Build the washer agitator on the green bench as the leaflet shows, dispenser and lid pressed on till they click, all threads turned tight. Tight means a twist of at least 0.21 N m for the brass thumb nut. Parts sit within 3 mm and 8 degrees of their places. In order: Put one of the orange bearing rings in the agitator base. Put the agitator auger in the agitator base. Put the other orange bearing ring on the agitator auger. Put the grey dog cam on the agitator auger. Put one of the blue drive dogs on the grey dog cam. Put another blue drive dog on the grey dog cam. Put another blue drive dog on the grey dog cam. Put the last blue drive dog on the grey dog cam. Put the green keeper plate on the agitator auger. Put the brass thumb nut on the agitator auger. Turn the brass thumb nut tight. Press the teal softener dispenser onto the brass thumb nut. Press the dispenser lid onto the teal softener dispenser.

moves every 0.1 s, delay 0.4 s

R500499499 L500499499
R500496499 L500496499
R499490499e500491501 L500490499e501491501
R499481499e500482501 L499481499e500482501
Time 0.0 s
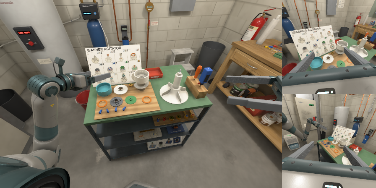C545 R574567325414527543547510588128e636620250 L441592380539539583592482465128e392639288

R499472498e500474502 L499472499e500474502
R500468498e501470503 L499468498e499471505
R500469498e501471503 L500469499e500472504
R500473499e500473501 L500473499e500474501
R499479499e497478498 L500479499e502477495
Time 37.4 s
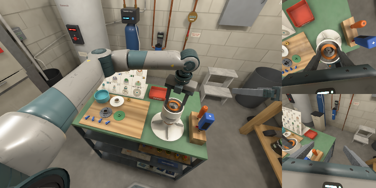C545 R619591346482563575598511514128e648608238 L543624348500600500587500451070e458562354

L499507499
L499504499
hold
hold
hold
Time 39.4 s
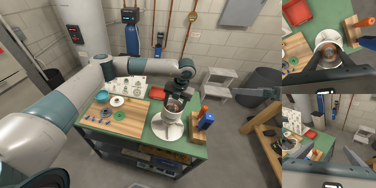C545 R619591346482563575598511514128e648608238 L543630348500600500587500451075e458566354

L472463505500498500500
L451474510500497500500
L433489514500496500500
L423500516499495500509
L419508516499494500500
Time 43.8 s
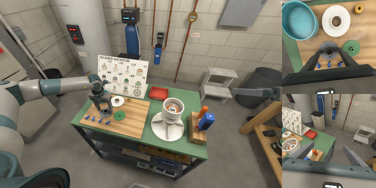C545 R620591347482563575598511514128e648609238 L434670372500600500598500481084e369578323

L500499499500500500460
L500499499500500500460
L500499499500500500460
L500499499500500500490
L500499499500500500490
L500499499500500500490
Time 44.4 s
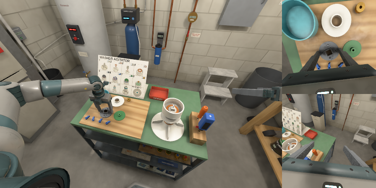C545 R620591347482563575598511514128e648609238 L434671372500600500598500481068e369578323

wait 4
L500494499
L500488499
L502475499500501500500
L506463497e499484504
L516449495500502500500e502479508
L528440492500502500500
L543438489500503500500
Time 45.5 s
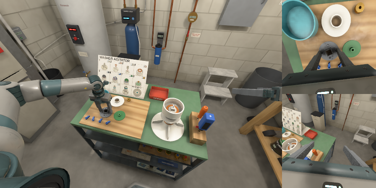C545 R620591347482563575598511514128e648609238 L435668372500600500598500481067e369577323

L555440487499504500500
L564444485499504500500
L569449484499505500500
L573454482500505500500e557484539
L575459481500505500500
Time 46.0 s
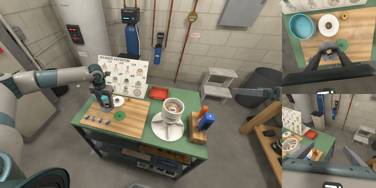C545 R620591347482563575598511514128e648609238 L446646370500600501598500478067e373569329

L577463481500505500500
L578466481500505500500
L579469481500505500500
L580472480500505499500
L581475480500505499500
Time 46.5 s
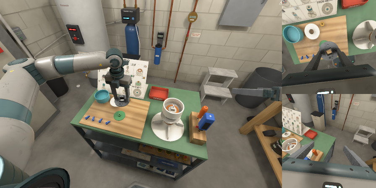C545 R620591347482563575598511514128e648609238 L476625363500600500596500471067e397562345

L581479480500505499500
L579483481500504499500
L574489482500503499500
L563496484500502499500
L550503487501502499500
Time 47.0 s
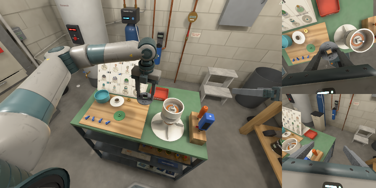C545 R620591346482563575598511514128e648609238 L511613356499600500593500464067e431557355

L532508492
L516509495
L505506498
hold
hold
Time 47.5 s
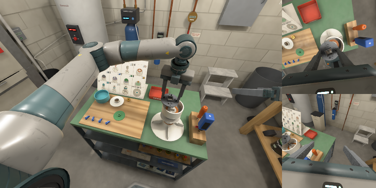C545 R619591346482563575598511514128e647608238 L540611349499600500592501460067e457555355

hold
hold
hold
hold
L497499500
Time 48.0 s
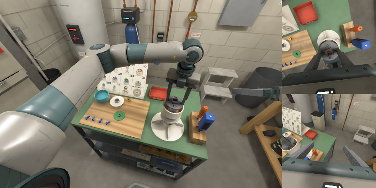C545 R619591346482563575598511514128e648609238 L543613349500600500592500460067e459556354

hold
hold
hold
hold
L499501499
L499503499
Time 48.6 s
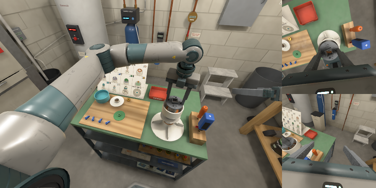C545 R619591346482563575598511514128e648609238 L543613349500600500592500460067e458556354

L499508499
L498512499
L498516499
L498518499
L498518499
L499516499
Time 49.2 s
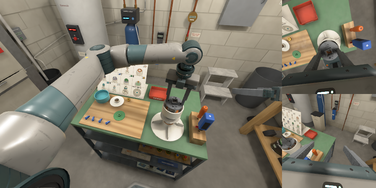C545 R619591346482563575598511514128e648609238 L543616349500600500592500460067e458558354

L499513499
L499511499
L499510499
L498510499
L498508499
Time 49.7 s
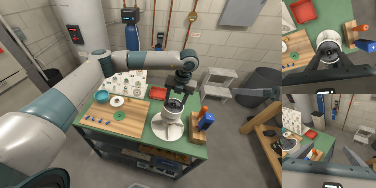C545 R619591346482563575598511514128e648609238 L543623349500600500592500460067e458562354

L498505499
L499502499
hold
hold
L499500499500501500510
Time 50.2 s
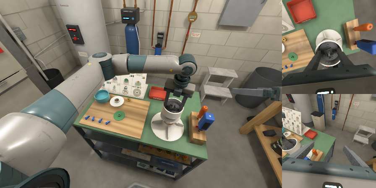C545 R619591346482563575598511514128e648609238 L542628349500600500592500460067e457565354

L499500499500501500507
L499500499500500500500
L499499499
hold
hold
L498495499
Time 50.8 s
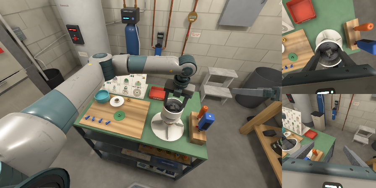C545 R619591347482563575598511514128e648609238 L543628349500600500591500459074e458565354

L498491499
L498483499
L497476499
L491467500
L480464500500501500500
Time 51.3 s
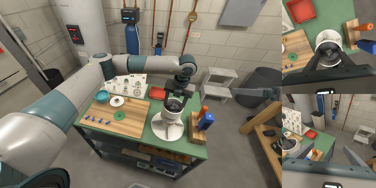C545 R619591346482563575598511514128e648609238 L543627349500600500592500460074e458564354

L461472500
L442487501500501500460e447493504
Re499501502 L427502501500502500460e431501502
L420511501499502500460
L417518501499502501481
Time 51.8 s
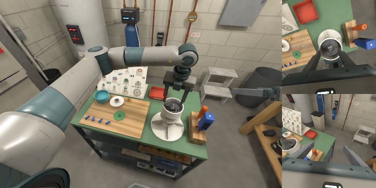C545 R619591346482563575598511515128e647609238 L537615349500600500591500459074e452558355

L417520501499502501500
L417524500500503501500
L417527500500503501500
L418529500500503500500
L419531501499503500500
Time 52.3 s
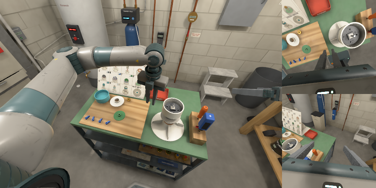C545 R620591346482563575598511515128e648609238 L504619350500600500590500456022e420560353

L420533501499503500500e427510457
L421535501500503501500e432506454
L423537501500503501500e438504452
L425540500500503501500e444504451
L428543501e453504453
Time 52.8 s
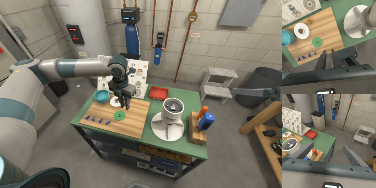C545 R620591347482563575598511515128e648609238 L470632350501600500588499452022e385567338

L434545501500502500500
L446543500
L460540500501502500500
L476531500
L488522500
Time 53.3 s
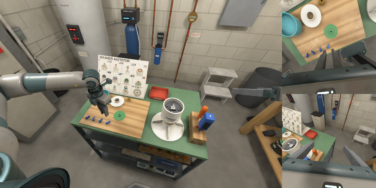C545 R620591347482563575598511515128e648609239 L438650351500600499586500449022e361568317

L496512499
hold
hold
hold
hold
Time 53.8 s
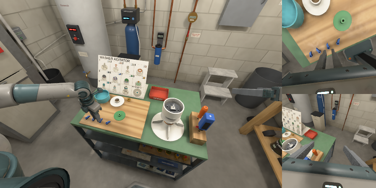C545 R620591347482563575598511514128e648609239 L427663351500600500585500447022e356571310

hold
L501499499
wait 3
L501503500
L501507501
L500514501
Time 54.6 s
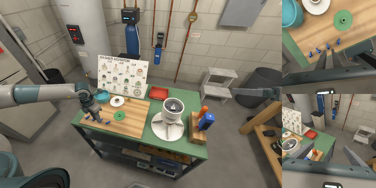C545 R620591347482563575598511514128e648609239 L427664351500600500585500447022e356571310

L500517501500501500500
L500515500
L500510500
L500505499
hold
hold
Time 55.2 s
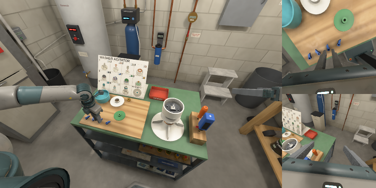C545 R620591347482563575598511514128e648609239 L427669352500600500585500447022e358573311

hold
L500499499500500500478
hold
hold
hold
hold
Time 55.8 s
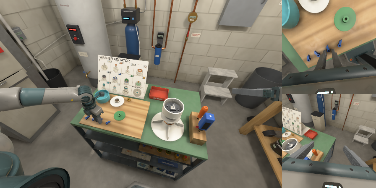C545 R620591347482563575598511514128e648609239 L427671352500600500585500447022e358574312

hold
L500495500
L500489499
L503477499
L509466498
L522455498500501500500e509488514
L537449497500502500500e517488524
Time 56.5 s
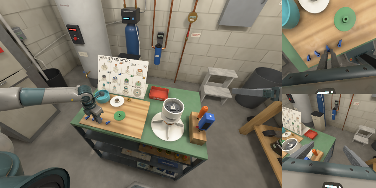C545 R620591347482563575598511514128e648609239 L427669352500600500585500447013e358574311

L551447496500503501500
L561449495499504501500
L567452494499504500500
L570455494499505500500
L572458494500505500500e561491549
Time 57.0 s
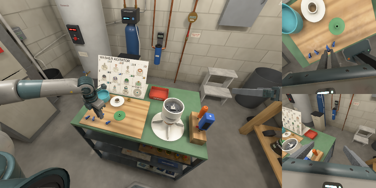C545 R620591347482563575598511514128e648609239 L439651351500600501584500445013e362569318

L573461494500505500500e566489547
L575464493500505500500e571485544
L576466493500505500500
L577467493500505499500
L577469494500505499500
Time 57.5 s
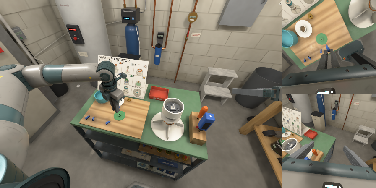C545 R620591347482563575598511514128e648609238 L469632349499600500580500440013e385566338

L578472494500505499500
L578475494500505499500
L579478493500504499500
L579481493501504499500
L577487493501504499500
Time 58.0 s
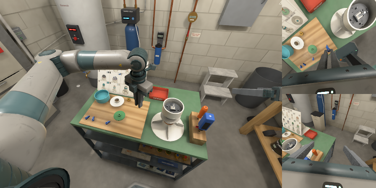C545 R620591347482563575598511514128e648609238 L502618347499600500575500434013e418559353

L572494493
L559504495501502499500
L544512496501502499500
L526516498
L512514499
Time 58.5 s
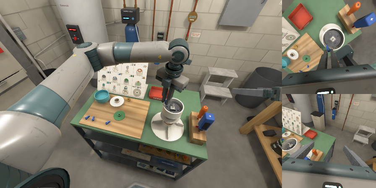C545 R620591346482563575598511514128e647609238 L536611345499600499571500429013e453555355

L502508500
L499503500500500499500
hold
L499500499
hold
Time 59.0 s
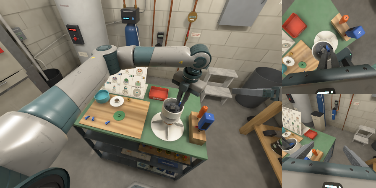C545 R619591347482563575598511514128e647609239 L548617344499600500570501428013e464557353

hold
hold
L498499499
L497499499
L497499499
hold
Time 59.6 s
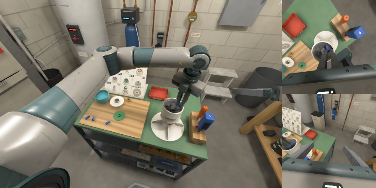C545 R619591346482563575598511514128e647609238 L549617344500600500570500428013e464558353

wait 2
L498501499
L498503499
L498506500
L498509500
L498511500
L499512499
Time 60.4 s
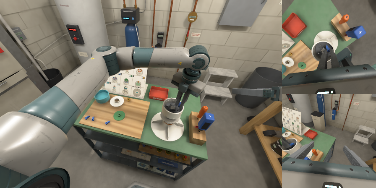C545 R619591347482563575598511514128e647609238 L548617344500600500570500428013e464558353

L499511499
L499509499
L499508499
L499507499
L498506499
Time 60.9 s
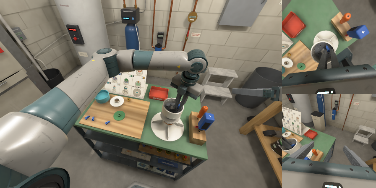C545 R619591347482563575598511514128e647609238 L548622344500600500570500428013e464561353

L499503499
hold
hold
hold
hold
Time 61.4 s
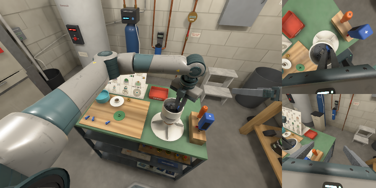C545 R619591347482563575598511514128e647609238 L548626344500600500569500428013e463563353

hold
L498499499500500500510
L498499499500500500504
hold
hold
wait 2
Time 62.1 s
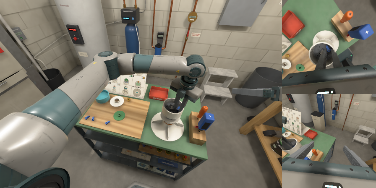C545 R619591347482563575598511514128e647609238 L548626344500600500570500428017e464563353

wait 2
L498496500
L498491500
L498483500
L496477499
L486471500500501500500
L473471501500502500500
L455479502500502500500
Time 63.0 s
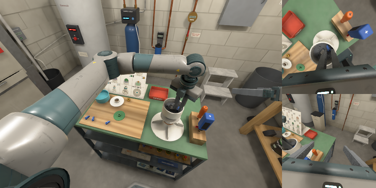C545 R619591346482563575598511514128e647609238 L548623344500600500570500428017e463561353

L440492502500503500505
L429505503500504500500
L424513503499505500500
L423519503499505501500
L423522502499505501500
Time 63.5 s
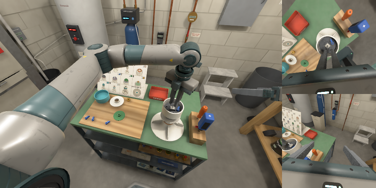C545 R619591347482563575598511515128e647609239 L535614345500600500568500426021e451556355

L423525502500506501500e423513485
L423527502500506501500e423513480
L424529502500506501500e424513475
L425531502499506500500e428513470
L426532502500506500500
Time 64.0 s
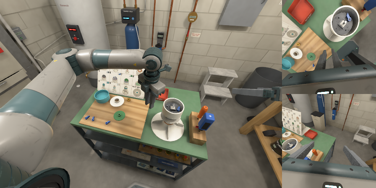C545 R620591346482563575598511515128e648609238 L503622347500600500562500421022e418562353

L427535502500506501500
L429537502500506501500
L431539502500505501500
L435542502500505500500
L440544502500504500500
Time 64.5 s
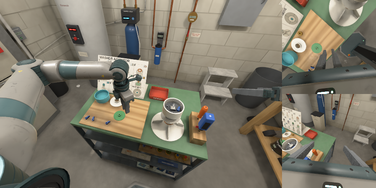C545 R620591347482563575598511515128e648609238 L471636348500600500554500416022e386567339

L452543501500504500500e470504470
L464539501e481505479
L479531500
L489522500
L496512499
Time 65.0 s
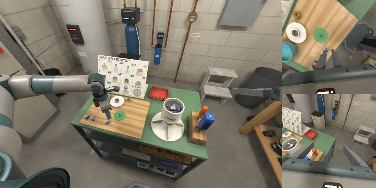C545 R620591347482563575598511515128e648609239 L444654349500600499548499412022e365571321

hold
hold
hold
hold
hold
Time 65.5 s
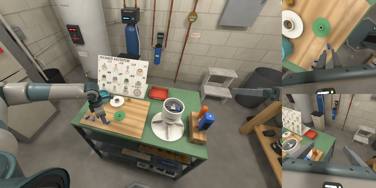C545 R620591347482563575598511514128e648609238 L439664349500600500547500412022e363573318

L501499499
hold
hold
L501499500
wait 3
L499503499500501500500
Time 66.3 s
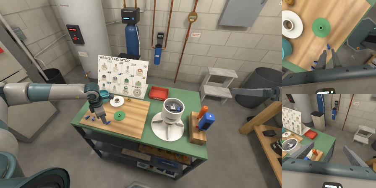C545 R620591347482563575598511514128e648609239 L439664349500600500547500412022e363573318

L499508498
L500514498
L500517498
L500515499
L500510499
L500505499
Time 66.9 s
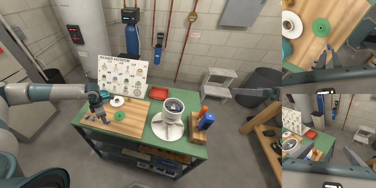C545 R620591347482563575598511514128e648609239 L439665349500600500546500411022e364574318

hold
hold
hold
L500499499501500500478
hold
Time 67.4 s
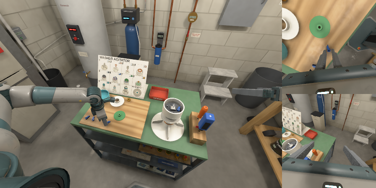C545 R620591347482563575598511514128e648609238 L439671349500600499546500411022e364577318

hold
L499501499
hold
hold
hold
hold
